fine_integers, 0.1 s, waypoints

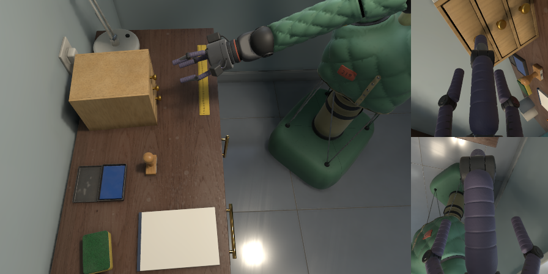R 369 -497 196, 0 0 -100, 0 -100 0, 102. L 691 -384 162, 71 -62 -33, -25 22 -94, 51. Camera 1063 57 824, -34 -32 -88, -68 73 0
36884,-49671,19638,-31377,-16,29,10194,69050,-38363,16155,-9192,20371,-14363,5105

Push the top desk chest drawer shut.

36969,-49701,19623,-31396,-16,15,10200,68424,-37722,16460,-9195,20520,-14306,9873
